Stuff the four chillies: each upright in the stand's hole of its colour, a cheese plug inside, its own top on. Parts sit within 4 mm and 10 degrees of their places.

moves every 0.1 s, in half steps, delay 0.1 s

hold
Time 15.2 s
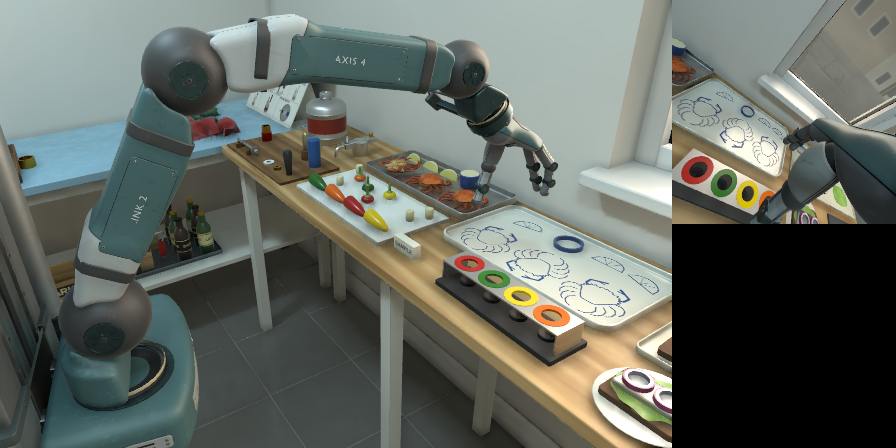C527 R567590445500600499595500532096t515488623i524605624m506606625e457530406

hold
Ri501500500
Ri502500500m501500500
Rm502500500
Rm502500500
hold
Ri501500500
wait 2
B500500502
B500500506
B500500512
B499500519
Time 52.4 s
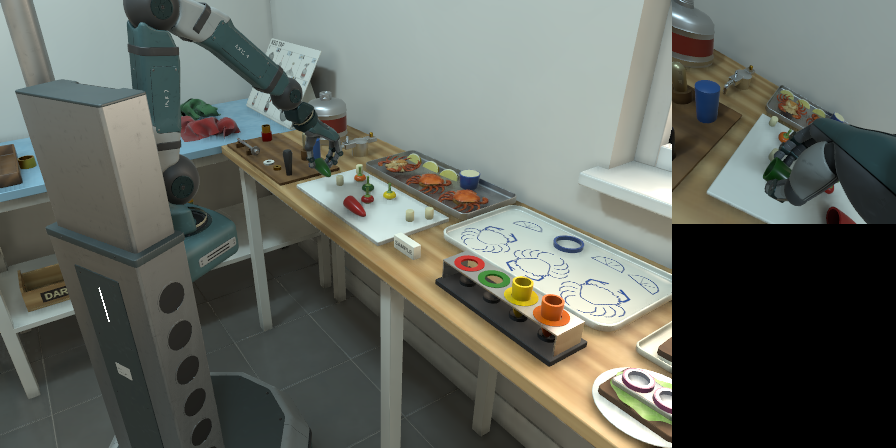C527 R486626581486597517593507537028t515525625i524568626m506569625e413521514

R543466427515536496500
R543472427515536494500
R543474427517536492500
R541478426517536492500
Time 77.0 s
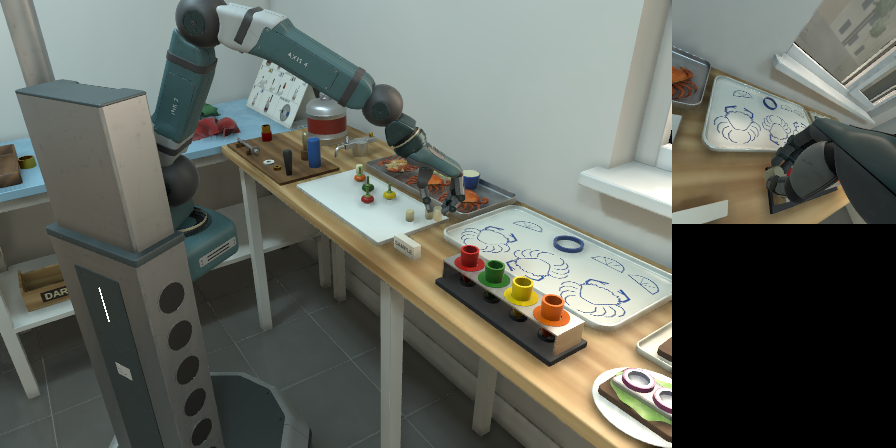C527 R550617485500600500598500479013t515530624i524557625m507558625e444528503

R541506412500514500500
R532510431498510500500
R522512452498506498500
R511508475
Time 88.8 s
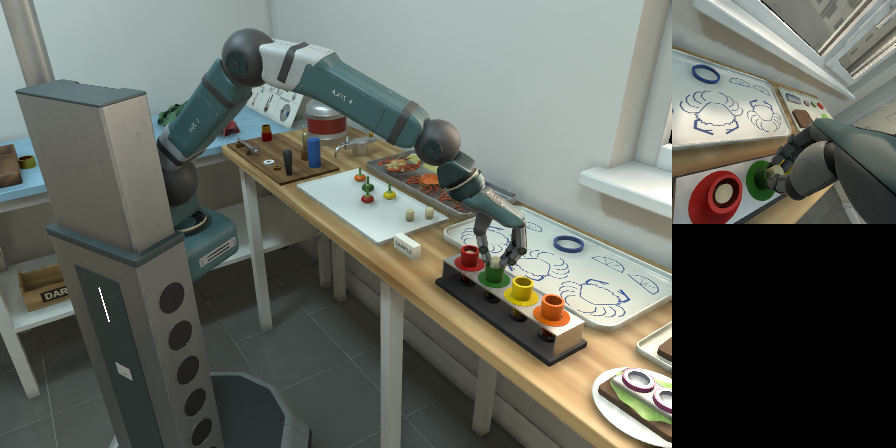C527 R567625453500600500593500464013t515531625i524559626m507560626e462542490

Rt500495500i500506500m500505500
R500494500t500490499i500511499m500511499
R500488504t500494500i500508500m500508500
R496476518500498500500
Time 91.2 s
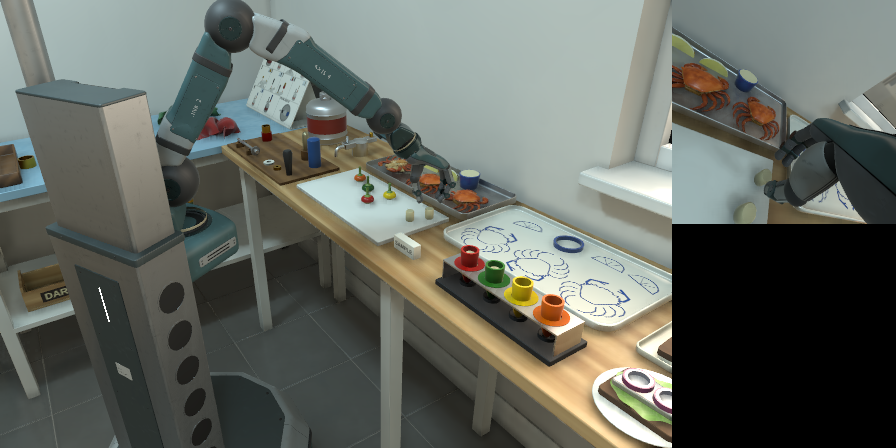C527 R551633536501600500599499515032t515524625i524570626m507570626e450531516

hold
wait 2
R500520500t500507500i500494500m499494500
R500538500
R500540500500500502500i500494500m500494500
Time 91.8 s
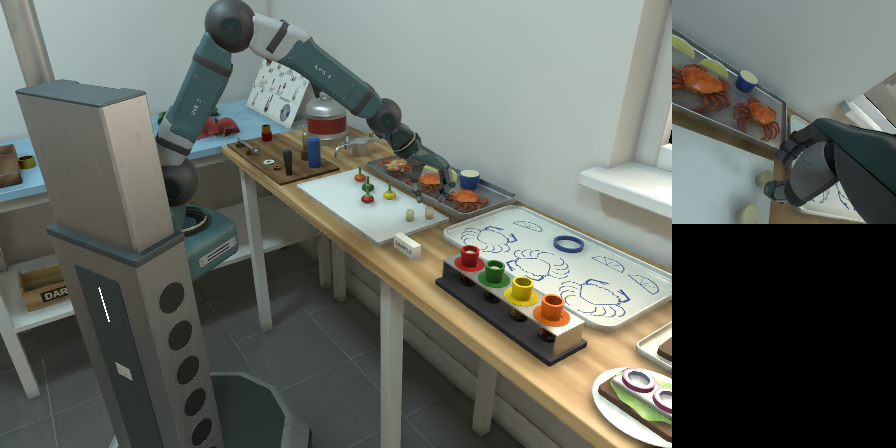C527 R550634536501600500599499515030t515525625i524569626m507569626e450532517

R500528500t500506500i500494500m500494500
R500514500t500505500i500494500m500494500
Rt500506499i500494499m500494499
Rt500504499i500498499m500498499
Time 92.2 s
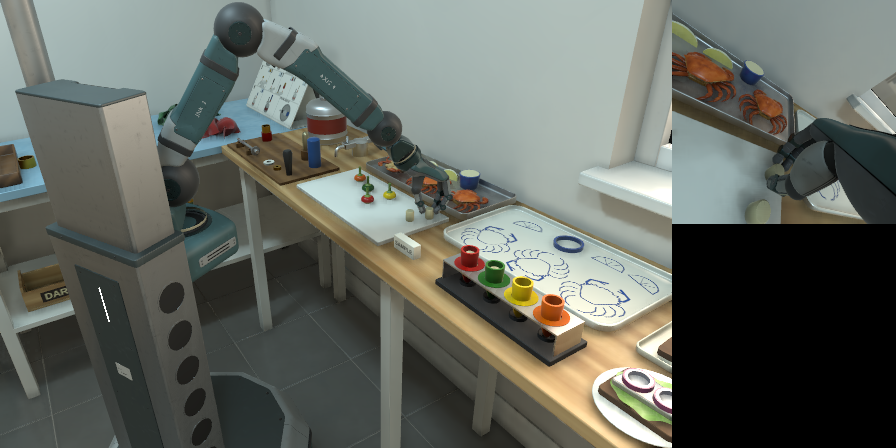C527 R551640536500600500599500515015t515532625i524561626m506561626e454534517

hold
Rt500504498
Rm500498499
hold
hold
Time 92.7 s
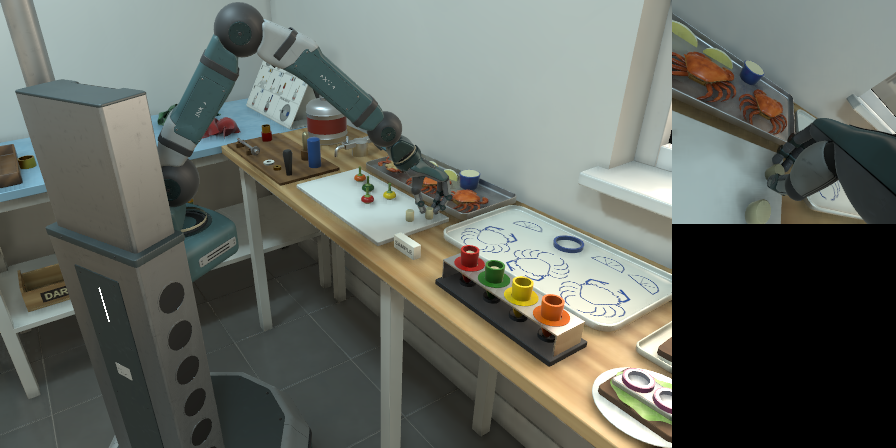C527 R551640536500600500599500515014t515532624i524561625m506561626e454534517

R500498500
R500492500
R500474496
R503454488500502500500
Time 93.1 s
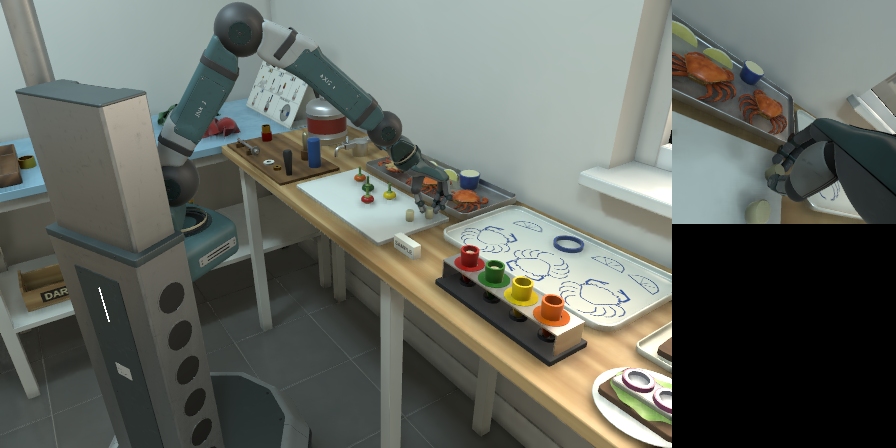C527 R551639536500600500599500515013t515533624i524561625m507561626e453533517

R510442463500508500500
R517440438500514500500
R522446416500516500500
R523456404500518500500
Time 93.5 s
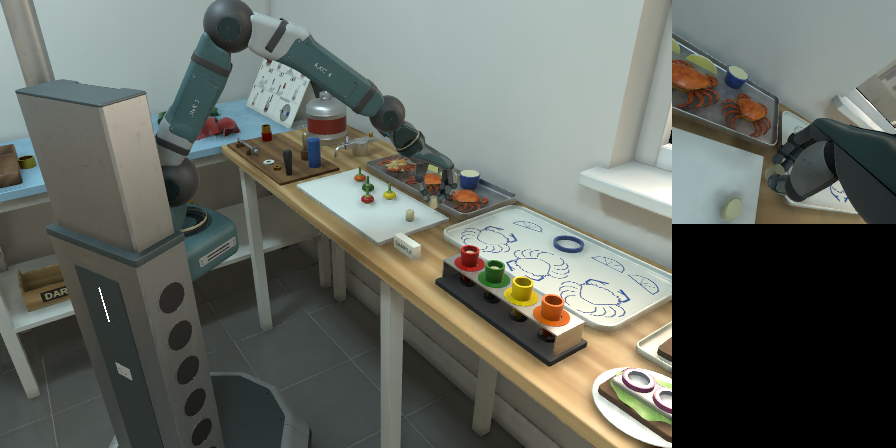C527 R553628527500600500600500509013t515533624i524561625m507561626e449530513

R526466398500520500500
R527472394500520500500
R527476392500520500500
R527480390498520500500
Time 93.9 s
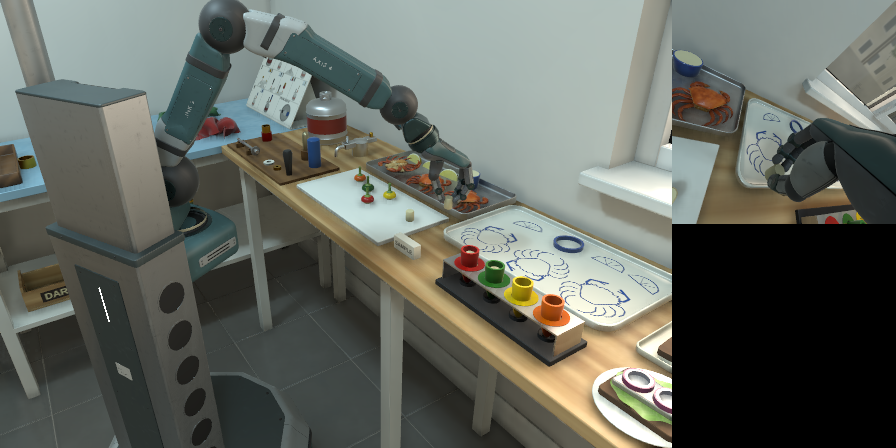C527 R558621507500600500600500495013t515533624i524561625m507561626e450531508

R527484390498518500500
R525488390498518500500
R525488390500518498500
R525492390500518500500
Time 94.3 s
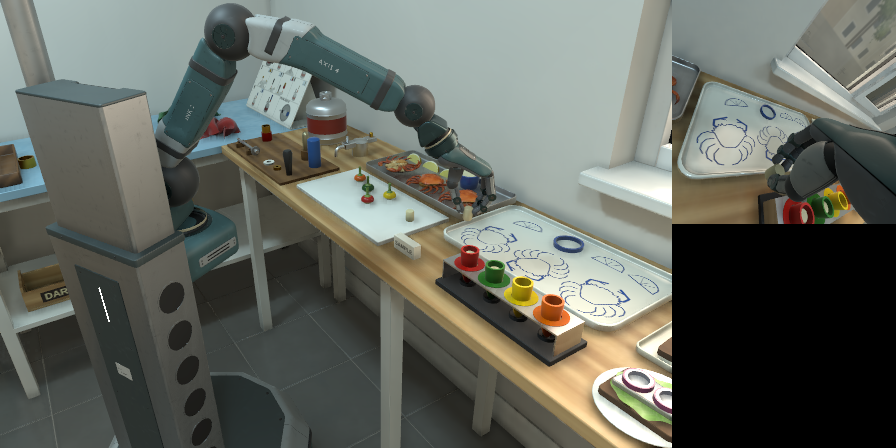C527 R564618485500600500598500481013t515533624i524561625m507561626e454534501

R527494390500518500500
R527496390500516500500
R525500390498516498500
R525504392498516498500
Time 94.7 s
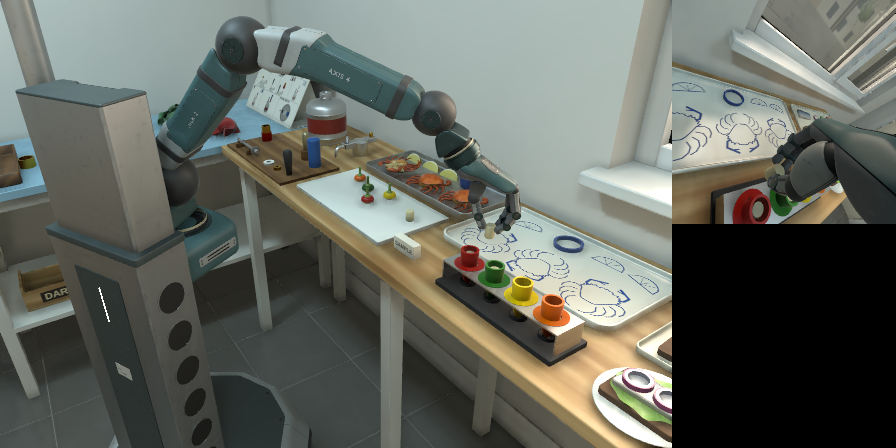C527 R569616463499600500595501469013t515533624i524561625m507561626e461540493

R524506398498514498500
R521510410500512500500
R516512429500508500500
R510514451500506500500
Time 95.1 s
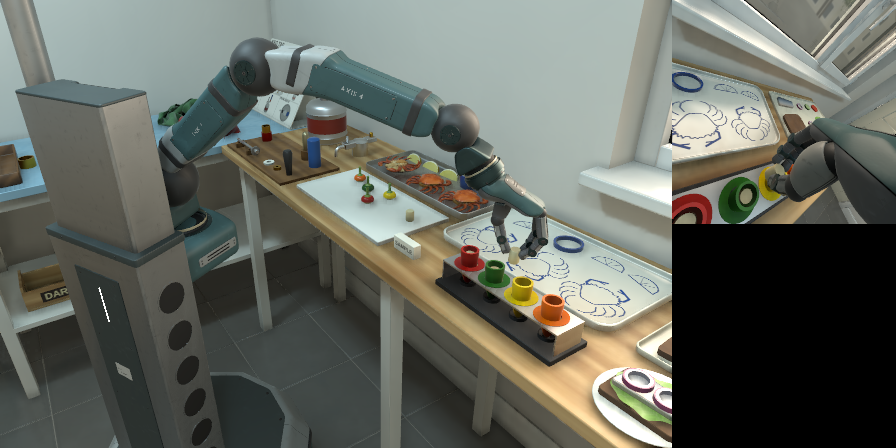C527 R574618444499600501592501460013t515533624i524561625m507561626e467548485

R505508474
hold
R500498498498500498500
hold
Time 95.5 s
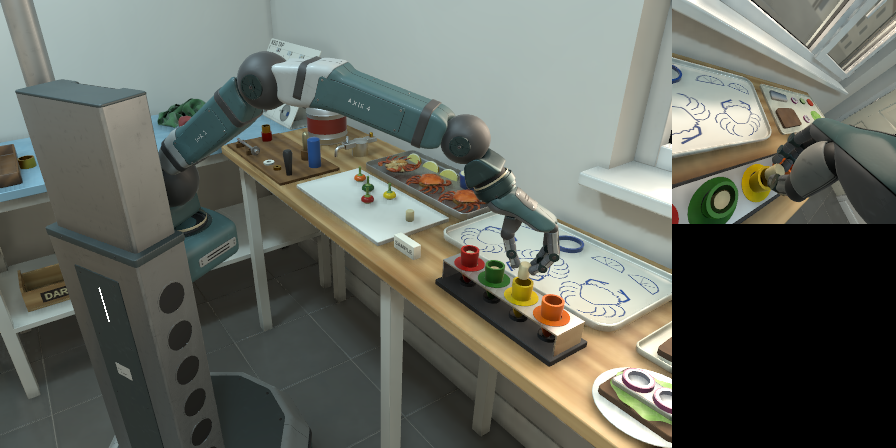C527 R575620439500600500591501459013t515533624i524561625m507561626e468550484

hold
R500514500
R500526500
R500528500
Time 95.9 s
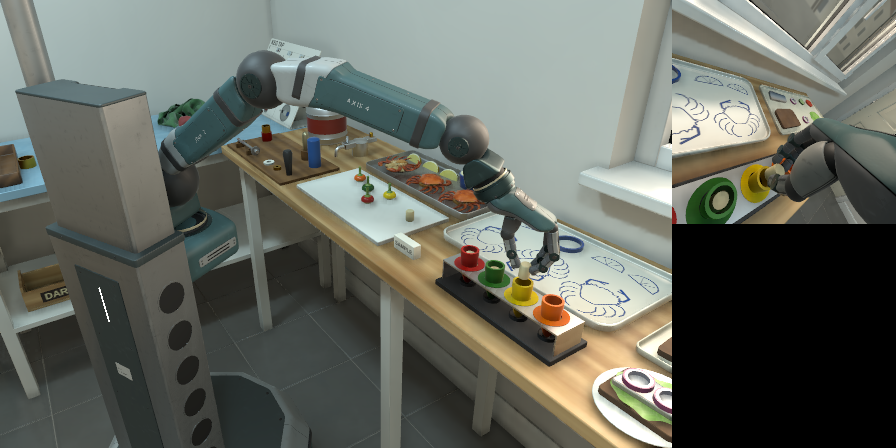C527 R575621439500600500591500459013t515533624i524561625m507561626e468551483

R500520500
R498512500
hold
hold
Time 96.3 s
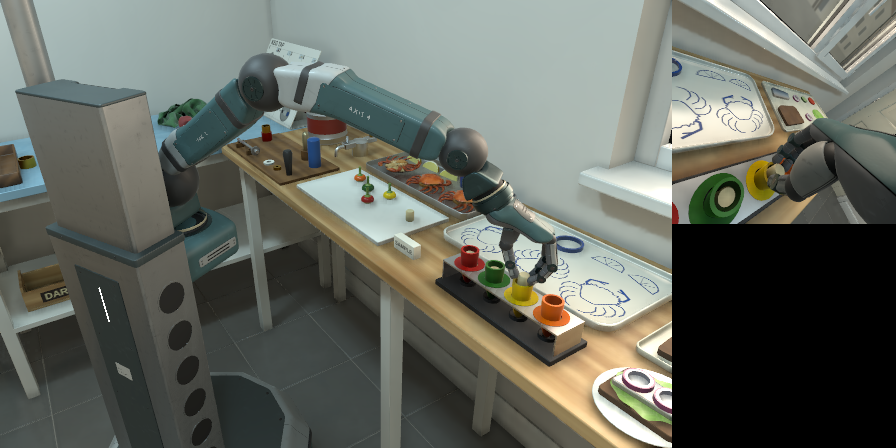C527 R575625439500600500591500459013t515533624i524561625m507561626e469551483

hold
R500498502t500501500
Rt500501500i500499500m500499500
Rt500498500i500502500m500502500
R500498500t500496500i500505500m500505500
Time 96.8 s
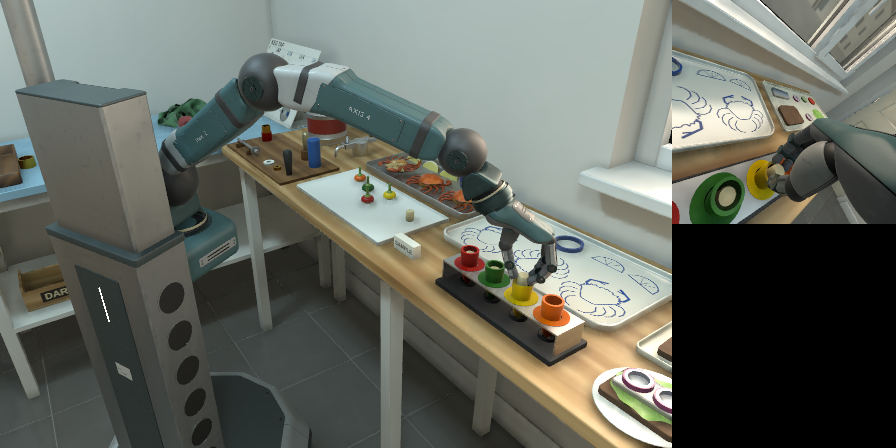C527 R575625439500600500591500459014t515532624i524561625m507561626e469551483

R500494500t500491500i500510500m500510500
R500488502t500493500i500508500m500508500
R494478517500498500500
R485470539500496500500m500501500
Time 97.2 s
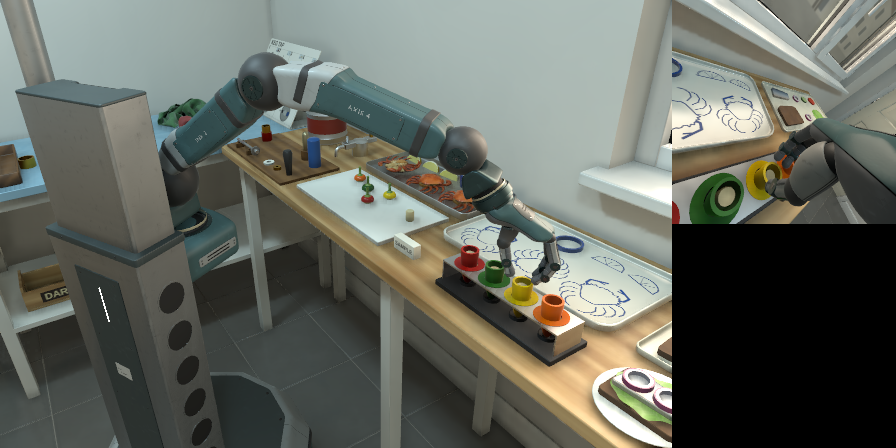C527 R575623439500600500591500459030t515524624i524569625m507570626e468550484

R474476569500492500500
R465488591500488500500
R459502604500486502500
R457508608500484502500
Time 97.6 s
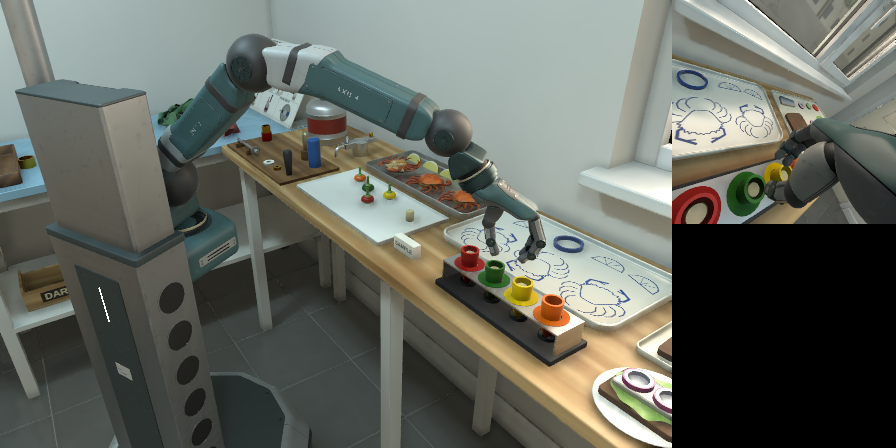C527 R570619452501600500593499464032t515524624i524570625m507571626e462543490

R459512610500484502500
R461514610502484500500
R461518610502484500500
R459520610502482500500
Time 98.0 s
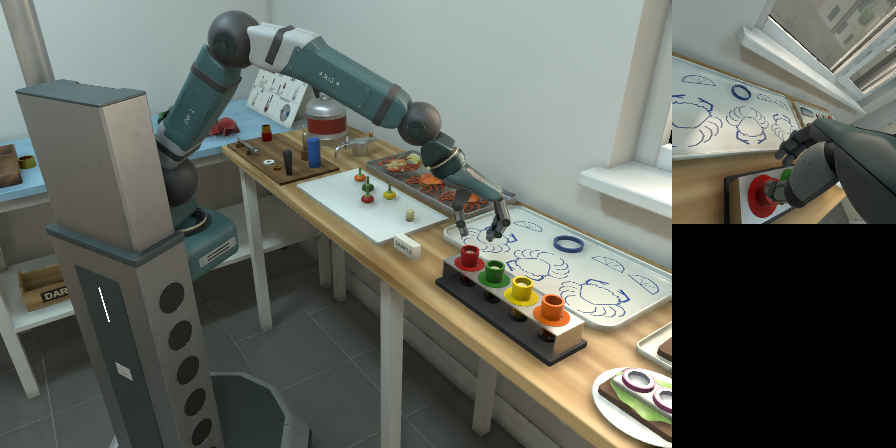C527 R562622473500600500597499474032t515524624i524570625m507571626e454534498

R459520610500482502500
R461520610500480502500
R461520610500480500500
R459520610502480500500
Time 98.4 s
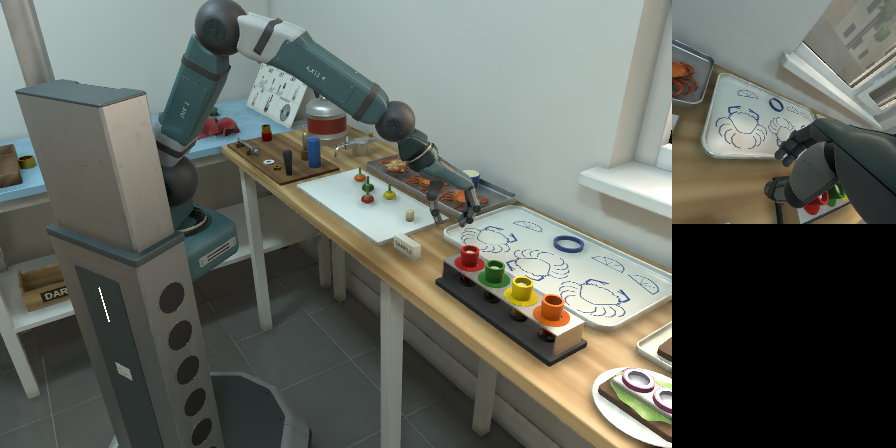C527 R553626495500600500599500487032t515524624i524570625m507571626e448530505

R459520610502480502500
R461522610500478502500
R463520606500478500500
R464516596500480500500
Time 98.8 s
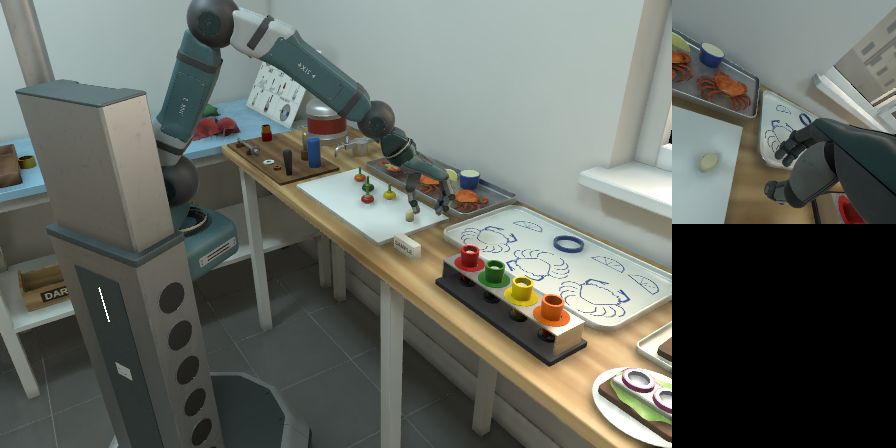C527 R545630517500600500600500502032t515524624i524570625m507571626e443528511

R473510577502484500500
R479506556502488500500
R488502533
hold
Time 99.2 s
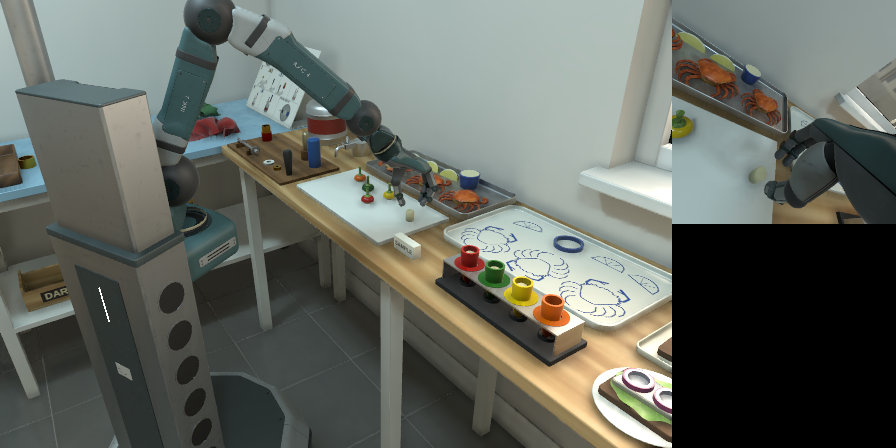C527 R539633532500600500599500514032t515524624i524570625m507571626e441527515

hold
hold
R502520500t500505500i500495500m500494499
R502538500
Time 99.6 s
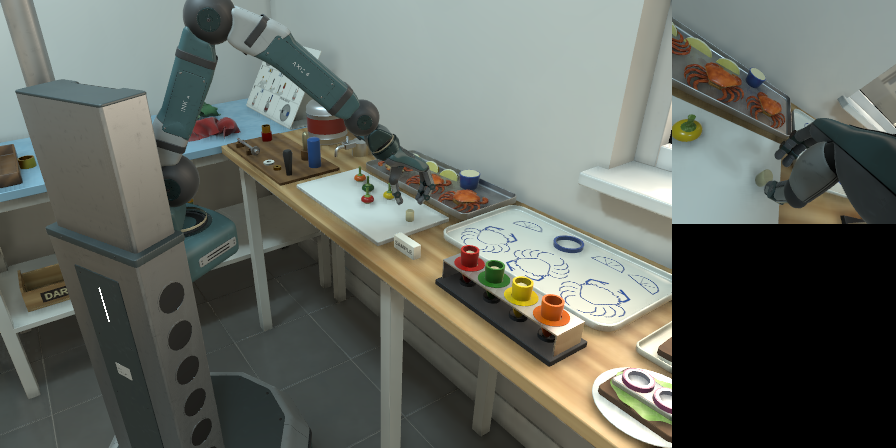C527 R538633534500600500599500515032t515524624i524570625m507571626e441527515

R500542500i500495500m500494500
R500528500t500504500i499495500m500495500
R500514500500500500500t500503500i500495500m500496500
Rt500503500i500495500m500495500
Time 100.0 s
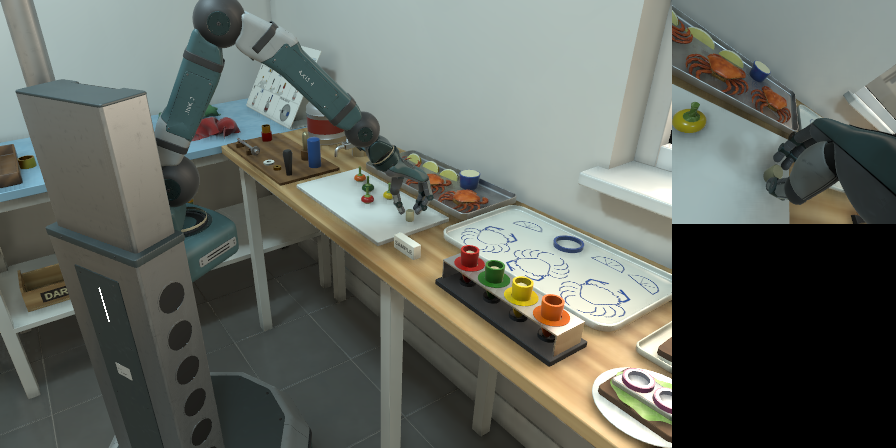C527 R539640534500600500599500515019t515530624i524564626m507563625e446529516

Rt500504500i500495500m500495500
Rt500499500i500494500m500501500
Ri500496500
Rt500504499i499499499m500497499
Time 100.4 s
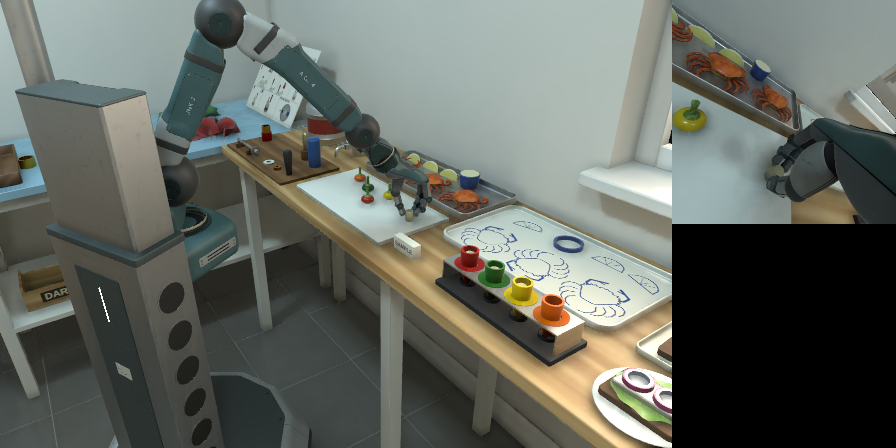C527 R539640534500600500599500515015t515529625i524559626m507561626e446529516

Rt501506499
hold
R500498500t501504499m500498499
R500492498
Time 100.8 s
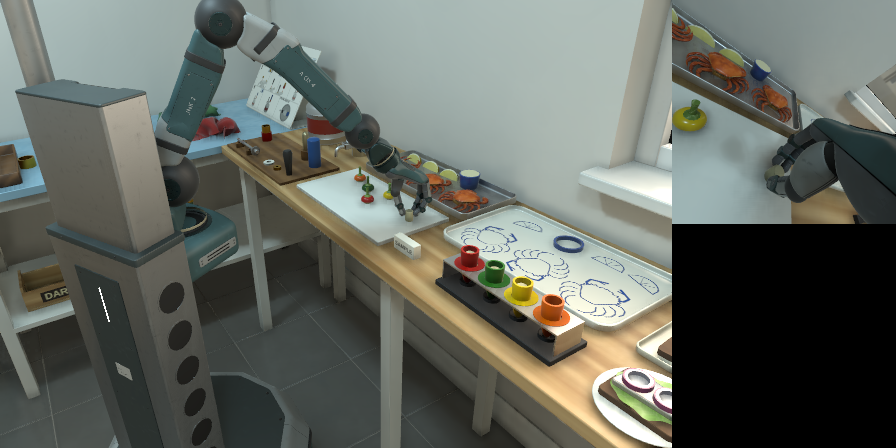C527 R539640534500600500599500515014t515531624i524559625m507560626e446529516

R503476492500502500500t500503499i500498499
R509460479500504500500
R520452452500510500500
R531454427500516500500
